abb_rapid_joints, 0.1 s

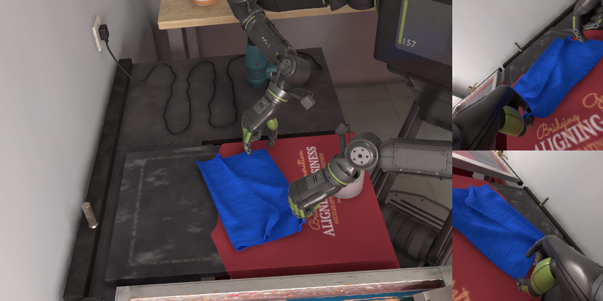R joints 68 65 -94 131 29 -82 97, 410 -266 39, 2 -2 -100, 93 -37 2, 29, tips 15 17 124, 15 78 126, 7 43 74, -10 40 66, -22 39 60. L joints 76 22 -93 90 -126 47 -143, 527 -35 44, 5 -4 -100, -72 69 -6, 0, tips 16 -40 123, 16 -57 124, 7 -45 63, -10 -43 56, -22 -42 51. Torso joints 396. Camera 1164 428 946, -50 -55 -66, -68 72 -8
T_ROB_R: MoveAbsJ [68.2,64.6,-93.5,131.1,28.6,-82.4,97.0], vmax, fine, tool0;
T_ROB_R: g_MoveTo 29.0;
T_ROB_R: Set_thumb [14.7,16.5,124.3];
T_ROB_R: Set_index [14.9,77.8,125.8];
T_ROB_R: Set_middle [6.5,43.4,74.0];
T_ROB_R: Set_ring [-9.8,40.0,65.9];
T_ROB_R: Set_little [-21.7,39.1,59.7];
T_ROB_L: MoveAbsJ [76.1,22.1,-93.4,90.4,-126.5,46.8,-143.1], vmax, fine, tool0;
T_ROB_L: g_MoveTo 0.0;
T_ROB_L: Set_thumb [15.7,-39.8,123.0];
T_ROB_L: Set_index [16.2,-56.6,124.4];
T_ROB_L: Set_middle [6.9,-44.5,62.7];
T_ROB_L: Set_ring [-10.2,-43.0,56.1];
T_ROB_L: Set_little [-21.9,-41.7,51.2];
Set_torso [396.4];

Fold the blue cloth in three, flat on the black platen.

T_ROB_R: MoveAbsJ [66.9,63.9,-93.9,130.1,27.3,-82.0,98.0], vmax, fine, tool0;
T_ROB_R: g_MoveTo 28.9;
T_ROB_R: Set_thumb [14.6,16.7,124.3];
T_ROB_R: Set_index [15.0,77.8,125.8];
T_ROB_R: Set_middle [6.5,43.3,73.8];
T_ROB_R: Set_ring [-9.9,39.9,65.9];
T_ROB_R: Set_little [-21.5,39.6,59.0];
T_ROB_L: Set_thumb [16.9,-50.0,119.1];
T_ROB_L: Set_index [18.1,-46.5,120.8];
T_ROB_L: Set_middle [6.9,-44.6,63.2];
T_ROB_L: Set_ring [-10.6,-42.4,55.8];
T_ROB_L: Set_little [-21.3,-41.1,51.8];
